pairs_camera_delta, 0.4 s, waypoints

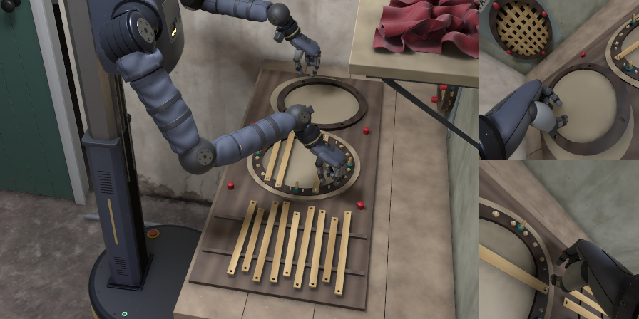R 257 59 1853, -2 85 52, 98 13 -17, 12, tips 15 28 125, 15 66 126, 6 43 74, -10 40 66, -21 39 59. L 225 -292 2185, 1 77 64, -98 -13 17, 12, tips 15 -28 124, 15 -66 126, 6 -44 74, -10 -40 66, -21 -39 60. Base. Camera 1285, -1 -77 -63

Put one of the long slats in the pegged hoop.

R: position x=+11 y=+93 z=-114 rotation rx=-0.1 ry=+0.0 rz=+0.0 grip=-1 thumb thumb_x=+0 thumb_y=-1 thumb_z=+0 index index_x=+0 index_y=-1 index_z=+0 middle middle_x=-1 middle_y=-1 middle_z=+0 ring ring_x=+0 ring_y=-1 ring_z=+0 little little_x=-1 little_y=+0 little_z=+0 | L: position x=+0 y=+0 z=+0 grip=+1 thumb thumb_x=+0 thumb_y=+0 thumb_z=+0 index index_x=+0 index_y=+0 index_z=+0 middle middle_x=+0 middle_y=+0 middle_z=+0 ring ring_x=+0 ring_y=+0 ring_z=-1 little little_x=+1 little_y=+0 little_z=-1 | base forward=+0 left=+0 turn_left=+0.0
